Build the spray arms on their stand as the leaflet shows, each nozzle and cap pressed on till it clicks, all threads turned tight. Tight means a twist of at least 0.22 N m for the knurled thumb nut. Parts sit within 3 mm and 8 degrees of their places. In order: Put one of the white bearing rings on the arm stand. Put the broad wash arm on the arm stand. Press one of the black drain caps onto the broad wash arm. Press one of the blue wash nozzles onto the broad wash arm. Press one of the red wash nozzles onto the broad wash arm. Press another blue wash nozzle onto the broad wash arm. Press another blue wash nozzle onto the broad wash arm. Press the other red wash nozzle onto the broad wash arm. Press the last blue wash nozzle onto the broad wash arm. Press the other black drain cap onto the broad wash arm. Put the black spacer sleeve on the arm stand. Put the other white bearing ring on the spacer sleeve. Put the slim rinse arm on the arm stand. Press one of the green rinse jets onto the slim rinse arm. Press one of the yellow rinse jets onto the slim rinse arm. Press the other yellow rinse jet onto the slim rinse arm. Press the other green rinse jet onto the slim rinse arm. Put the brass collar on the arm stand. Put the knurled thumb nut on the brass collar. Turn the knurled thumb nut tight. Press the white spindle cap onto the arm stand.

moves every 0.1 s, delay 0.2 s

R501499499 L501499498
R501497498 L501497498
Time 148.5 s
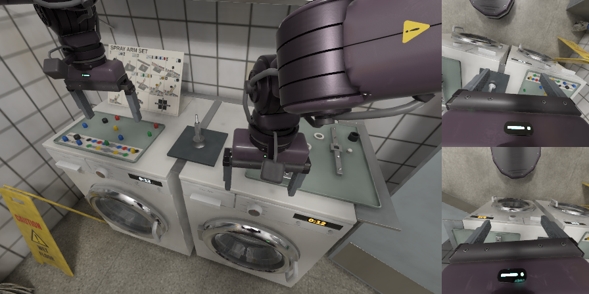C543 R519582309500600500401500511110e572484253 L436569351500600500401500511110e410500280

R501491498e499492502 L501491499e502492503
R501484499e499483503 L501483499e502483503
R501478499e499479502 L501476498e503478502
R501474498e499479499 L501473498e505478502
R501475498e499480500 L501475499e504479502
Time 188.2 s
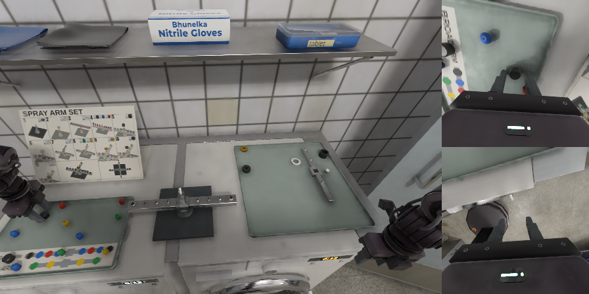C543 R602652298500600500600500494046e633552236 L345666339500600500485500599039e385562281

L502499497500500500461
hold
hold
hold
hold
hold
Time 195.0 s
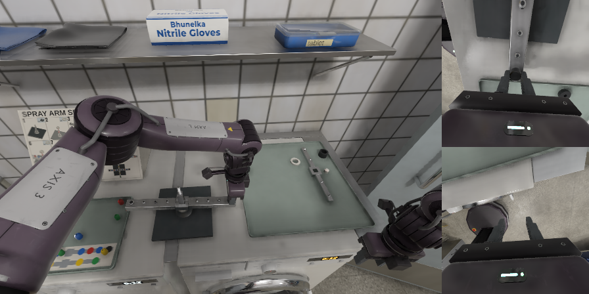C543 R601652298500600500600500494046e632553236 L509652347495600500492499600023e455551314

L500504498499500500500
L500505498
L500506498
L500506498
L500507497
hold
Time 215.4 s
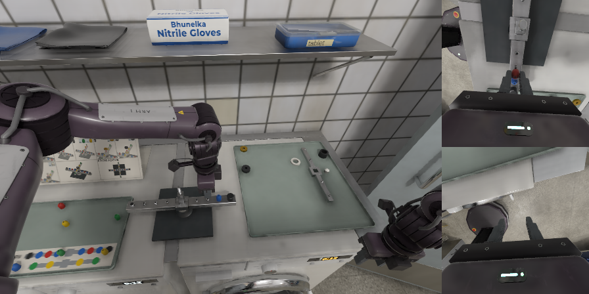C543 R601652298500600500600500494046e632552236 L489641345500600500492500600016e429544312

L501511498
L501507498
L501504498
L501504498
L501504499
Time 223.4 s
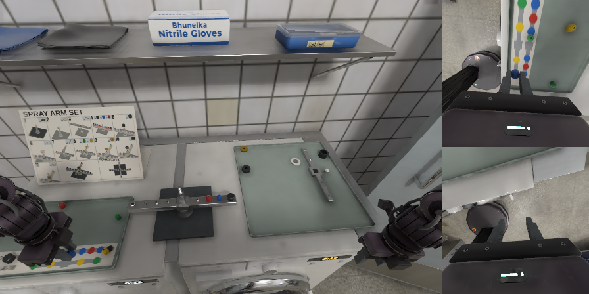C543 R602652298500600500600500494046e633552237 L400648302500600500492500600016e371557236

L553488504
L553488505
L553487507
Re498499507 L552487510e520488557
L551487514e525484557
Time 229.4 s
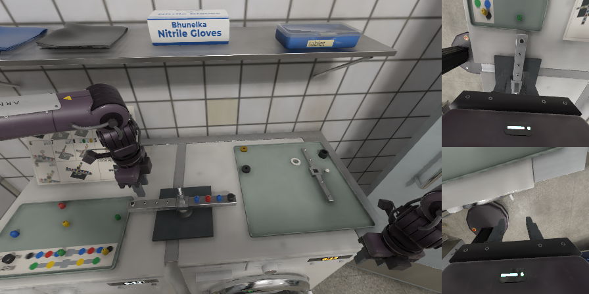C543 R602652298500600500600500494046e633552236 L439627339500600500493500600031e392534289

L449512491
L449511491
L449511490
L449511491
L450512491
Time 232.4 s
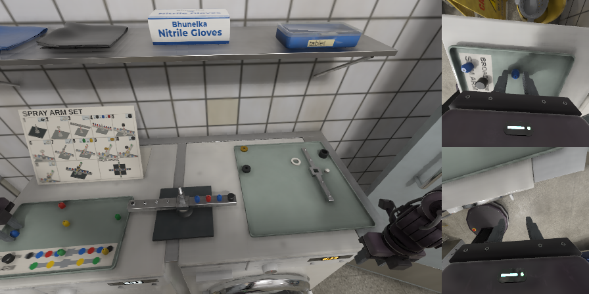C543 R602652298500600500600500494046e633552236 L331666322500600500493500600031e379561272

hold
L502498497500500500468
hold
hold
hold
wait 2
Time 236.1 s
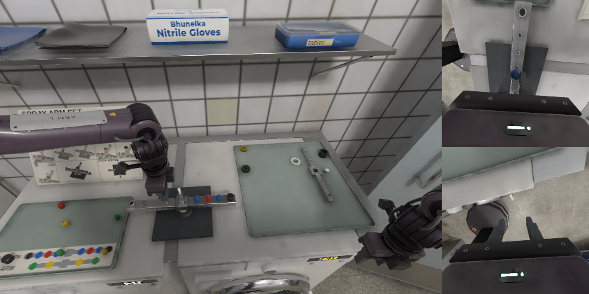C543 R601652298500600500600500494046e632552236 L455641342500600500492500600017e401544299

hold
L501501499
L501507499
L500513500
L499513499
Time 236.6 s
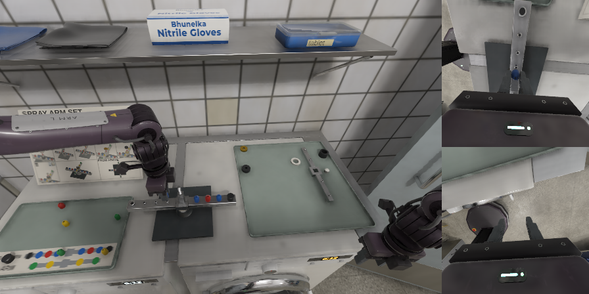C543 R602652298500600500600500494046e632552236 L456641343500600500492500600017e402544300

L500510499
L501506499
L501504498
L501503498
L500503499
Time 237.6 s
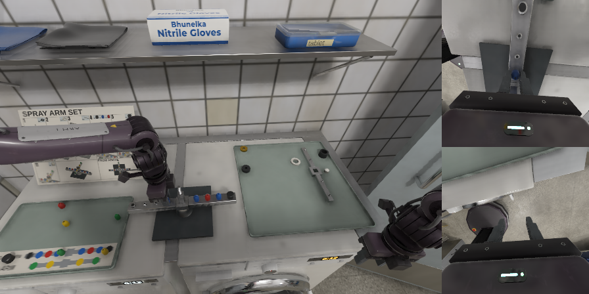C543 R602652298500600500600500494046e632552236 L455649343505600501491499600017e400549299

L500506499
hold
hold
hold
L500500498500500503500
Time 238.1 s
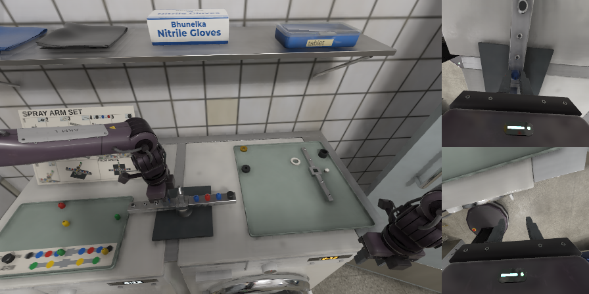C543 R602652298500600500600500494046e632552237 L455650343505600501492500600017e400549299

L500497498499500506515
L500497498
hold
hold
hold
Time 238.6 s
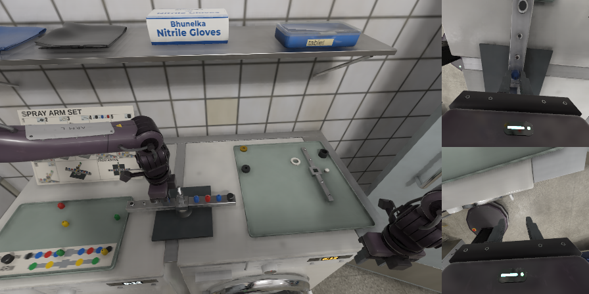C543 R601652298500600500600500494046e632552236 L455649343500600500492500600020e402549300

hold
L501498499500501500500
L500490499500504500500
L496483499500508500500
L482483499500511500500
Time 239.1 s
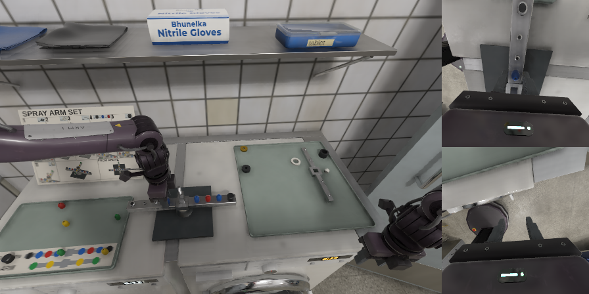C543 R602651298500600500600500494046e632552236 L455649343500600500493500600032e402548300

L467487500500513500500
L456494501500515500500e481495483
L451499501500515501500e481497482
L450502501501514501500e484499483
L450504502500514500500
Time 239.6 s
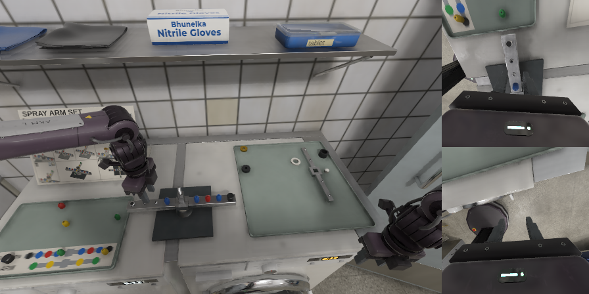C543 R602651298500600500600500494046e632552236 L439642344500600500517500599032e394545293

L450505502500515500500
L450506501500515500500
L449506501500514501500
L450506502501514501500
L450506501501515500500
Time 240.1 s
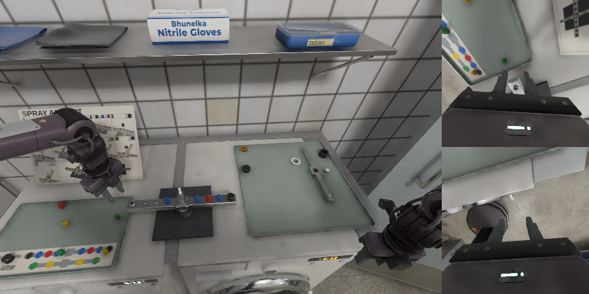C543 R602651298500600500600500494046e633552236 L410645345501600500543500590032e385545282

L450506501500515500500
L450506501500514501500e500509502
L450506501501514501500e503512505
L450507501500515500500e504511510
Re499498508 L451507502500515500500
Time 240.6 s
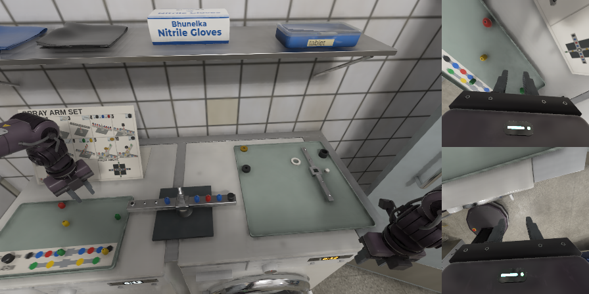C543 R602651298500600500600500494046e633552236 L382649347500600500566500575032e382549278

L453507501500515501500e514512521
L459508501501514501500e516515521
L473511499501512500500e516516519
L487509499501510501500
L496505498
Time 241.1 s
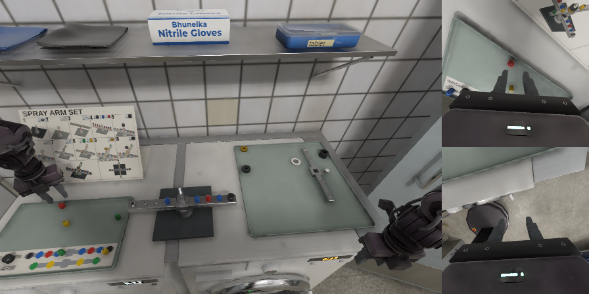C543 R602652298500600500600500494046e633552236 L357654348501600500584500555032e385554283

L500500497500501501500
hold
L502499498500500500500
hold
L502499497
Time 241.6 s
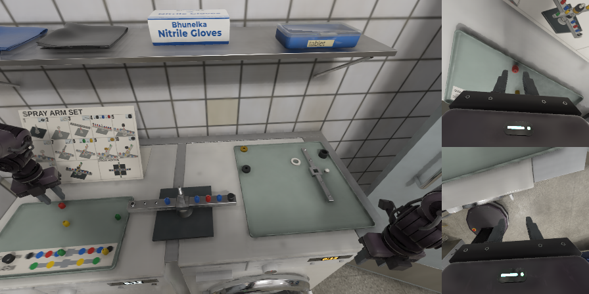C543 R602652298500600500600500494046e633552236 L354657348500600500587500549032e387557285

L502500496
L502507495
L503515495
L503517496
L502516497
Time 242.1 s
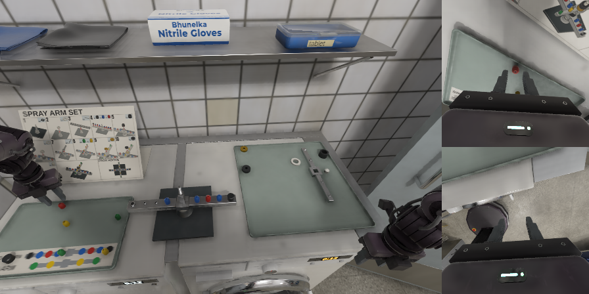C543 R602652298500600500600500494046e633552236 L354659348500600500587500549032e387558286

L502511496
L502506497
L502503497500500500468
hold
hold
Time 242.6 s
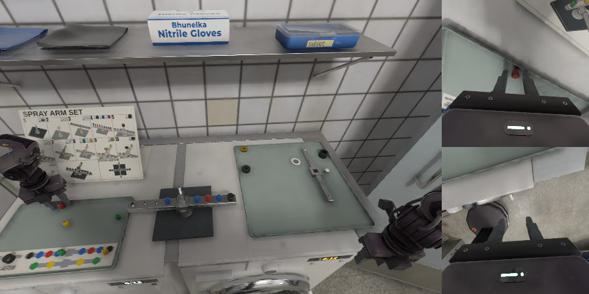C543 R602652298500600500600500494046e632552237 L354665348500600501587500549032e388562288

hold
hold
L499503495
hold
hold
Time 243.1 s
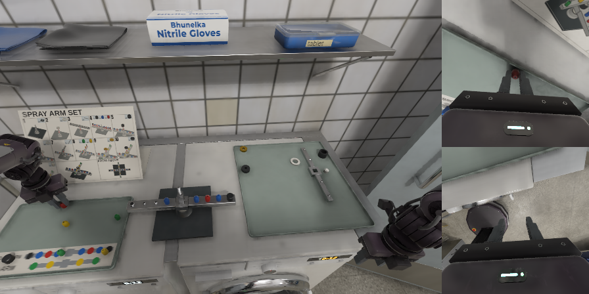C543 R602652298500600500600500494046e632552237 L355665349501600501588499548017e388562288

L498502494
L500495494499495502500
L505488493499490502500
L522481495500487500500
L539479495500485500500
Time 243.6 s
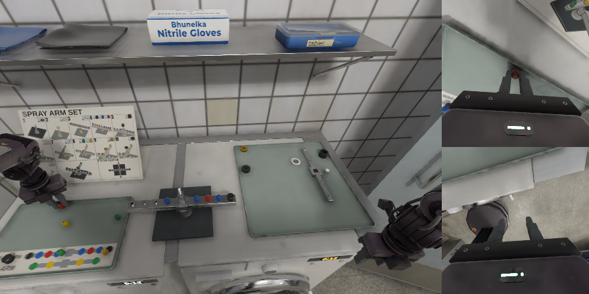C543 R602652298500600500600500494046e633552236 L355664347500600500585500553017e388561286

L549480495500484500500
L552482495500484500500
L552485495499484500500
L552486495499484499500
L552487495500484499500
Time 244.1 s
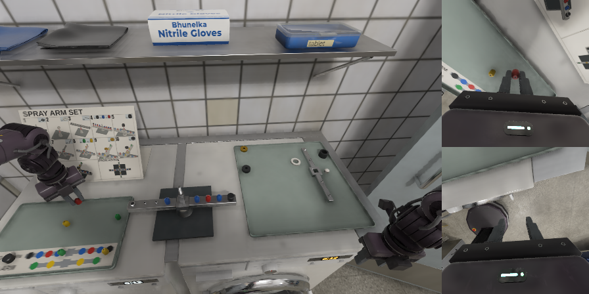C543 R602652298500600500600500494046e633552236 L378654346499600501566500575017e381555277

L552486494500484500500e505496508
L553486494500484500500e507496512
L553487495500484500500e509498517
L552488496499484500500e513499520
L553487496499484499500e515495522
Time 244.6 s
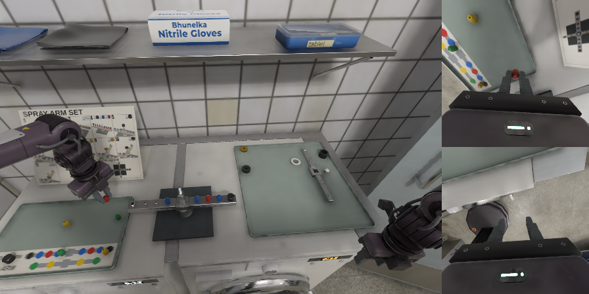C543 R602652298500600500600500494046e633552236 L406647344499600501541500591017e381553277

Re498498508 L553487495500484499500e517489523
L553488495500484500500e520483525
L550490495500483500500e525484527
L545492496500484500500
L531499497500486500500
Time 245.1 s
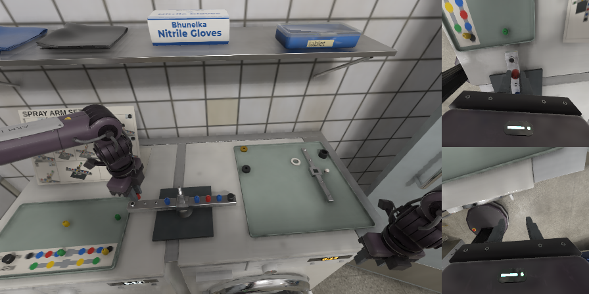C543 R602652298500600500600500494046e633552236 L435641343500600500511500599017e388549288

L516505497500489500500
L506504498
L502501498500499499500
hold
hold
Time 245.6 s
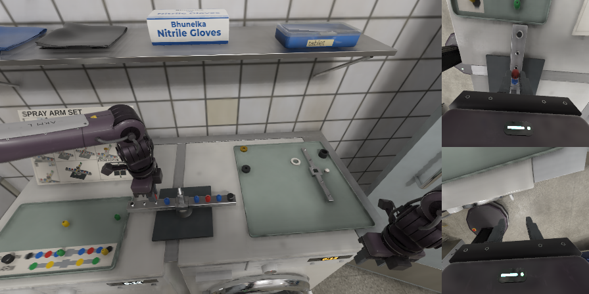C543 R602652298500600500600500494046e632552236 L446641342500600500492500600017e395547294

L501501499
L501507500
L501512500
L501512499
L500510499
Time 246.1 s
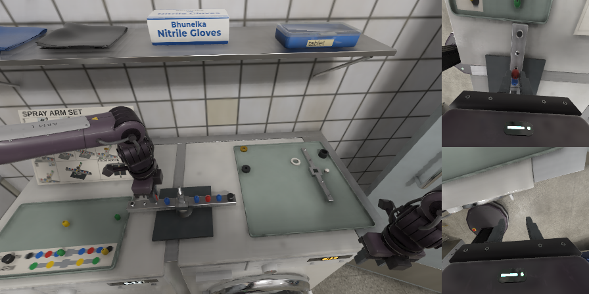C543 R602652298500600500600500494046e632552236 L446643342500600500492500600017e395548295

L501507499
L501504499
L501503498
L501504498
L500506498500500497500
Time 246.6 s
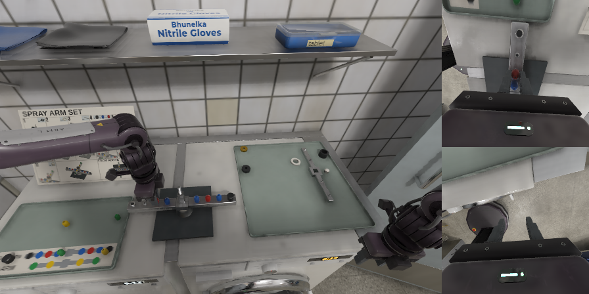C543 R602652298500600500600500494046e632552236 L446647342500600500492500600017e396550295

L499507498501500495500
L499509498
L499509498500500499500
L499508498
hold
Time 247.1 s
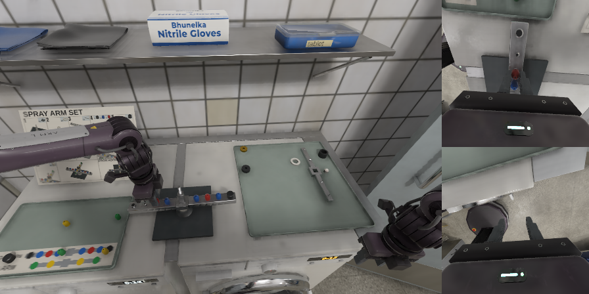C543 R602652298500600500600500494046e632552237 L446648343505600501493499600017e394551294

L499507498
hold
hold
L498506498499499503500
L497503498498499505500
L497496498499499505500
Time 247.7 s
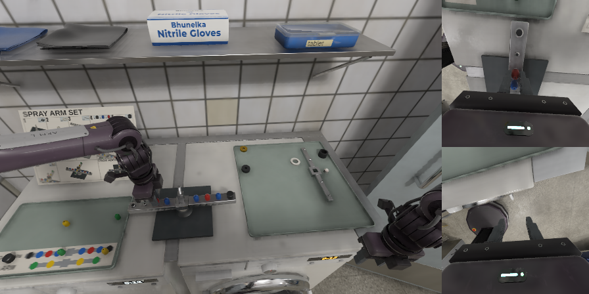C543 R601652298500600500600500494046e632552237 L446648343505600501492499600017e393551294

L498489498
L499482498500500501500
L500481497e502489501
L501488498e503491502
hold
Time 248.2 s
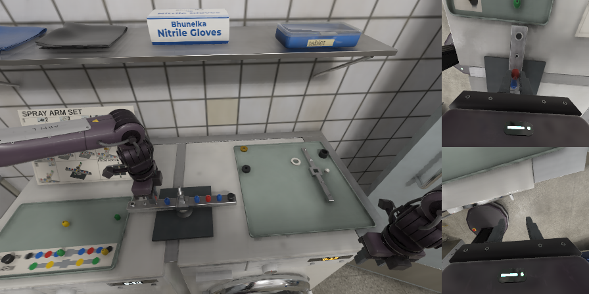C543 R602652298500600500600500494046e633552236 L445643342500600500492500600017e395549294

hold
hold
L503498500
L505498500
hold
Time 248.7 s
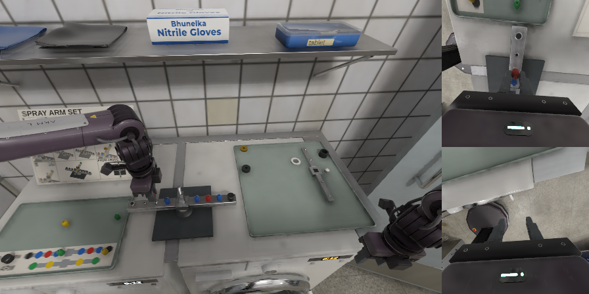C543 R602651298500600500600500494046e632552236 L445641342500600499492501600017e395546294

L502499499
hold
L500499499501500500500
hold
L501500498
L501501498
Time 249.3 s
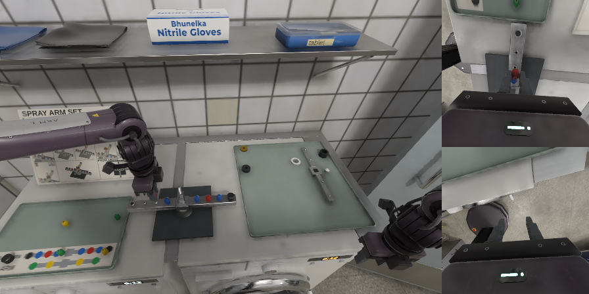C543 R602651298500600500600500494046e632552236 L446641343500600500492500600017e396546295

L501508498
L501515498
L501516498
L501512498
L501507498
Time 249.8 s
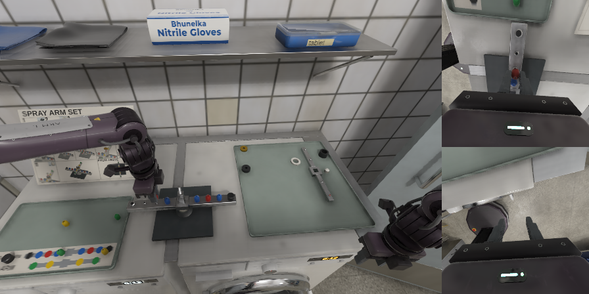C543 R602651298500600500600500494046e632552236 L446644343500600500492500600017e396548295

L501504498
L502503498
L502504499500500499500
L501507499500500497500
L501509499500500495500
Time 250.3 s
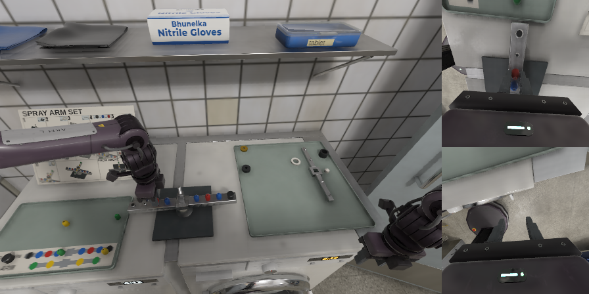C543 R602651298500600500600500494046e633552236 L446648342500600500492500600017e397550296

L501508499500500496500
L501508498500500498500
hold
hold
hold
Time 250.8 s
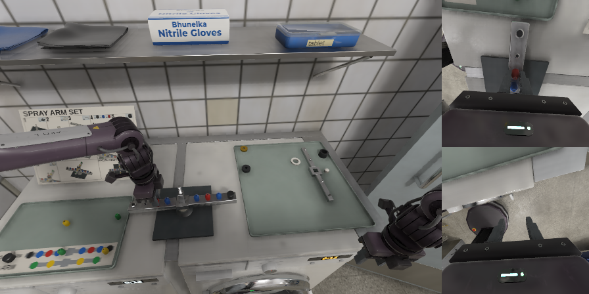C543 R602651298500600500600500494046e633552237 L446649343505600501492500600017e395551295

hold
L501506498
L500504498
L500503498
hold
L500502497
hold
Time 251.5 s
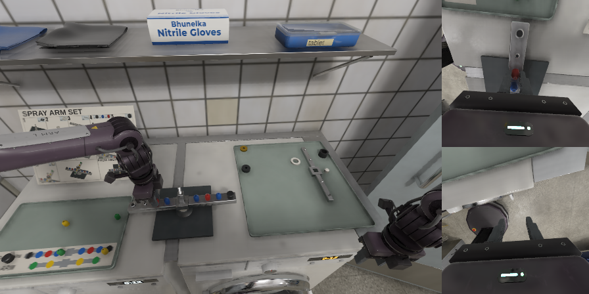C543 R602651298500600500600500494046e632552237 L446649343505600500492500600017e394551294

L500503498
L501503498
L500502497
hold
L499503498
hold
